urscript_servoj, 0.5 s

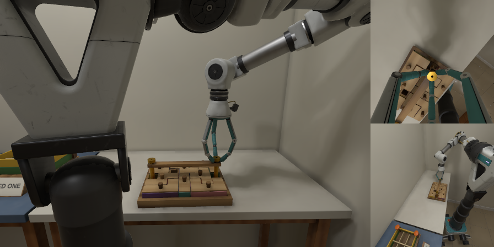R joints 46 99 -74 134 -106 66 52, 232 -362 112, 0 0 -100, -97 22 0, 21, tips 0 -16 199, 14 9 199, -16 8 200. Torso joints 501. Base. Camera -301 -80 382, 93 -29 -24, -30 -95 -1
servoj([0.8080, 1.7301, -1.2941, 2.3427, -1.8444, 1.1527, 0.9152])
rq_move(225)
set_thumb([0.000, -0.016, 0.199])
set_index([0.014, 0.009, 0.199])
set_middle([-0.016, 0.008, 0.200])
set_torso([0.501])
set_base([0.000, 0.000, 0.0000])

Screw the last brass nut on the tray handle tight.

servoj([0.8122, 1.7241, -1.2954, 2.3411, -1.8426, 1.1643, 2.1011])
rq_move(246)
set_thumb([0.000, -0.006, 0.196])
set_index([0.000, 0.004, 0.194])
set_middle([0.003, -0.001, 0.193])
set_base([0.000, 0.000, -0.0001])
